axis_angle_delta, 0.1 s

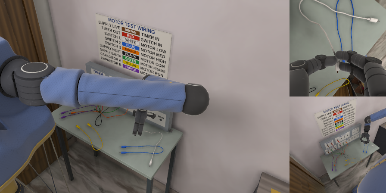R 520 -438 119, -9 10 -99, -96 -26 6, 0, tips 0 -14 159, 15 4 160, -15 14 161. Camera -417 -861 1178, 73 30 -61, 40 -91 3

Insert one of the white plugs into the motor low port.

position: 2.1 1.8 -0.1; rotation: 0.02 -0.02 -1.00 18.3; thumb: 0.0 1.5 -1.0; index: 0.0 -1.1 -0.7; middle: 0.0 -1.4 -0.8
